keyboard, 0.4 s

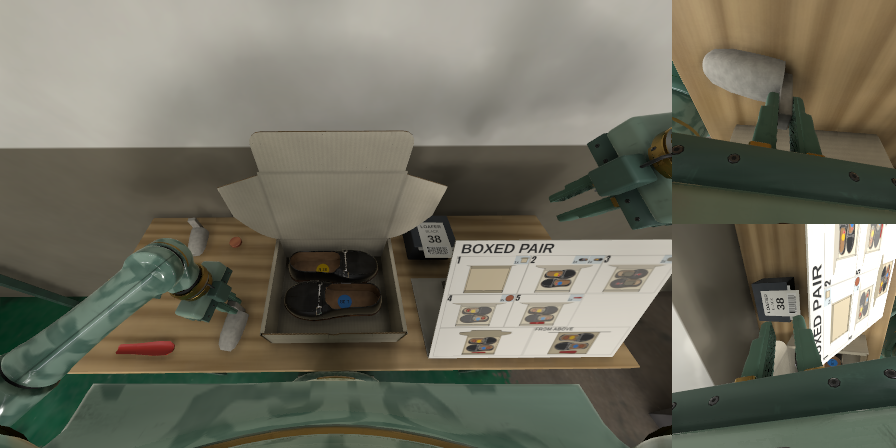R 339 248 218, 4 94 33, 11 33 -94, 20. L -246 545 163, 23 97 -3, 15 -1 99, 13. Base. Head 0 53. Camera 1376, 0 80 60, 100 0 0

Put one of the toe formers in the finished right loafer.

R> r1 L> a2 r12 s1 x3
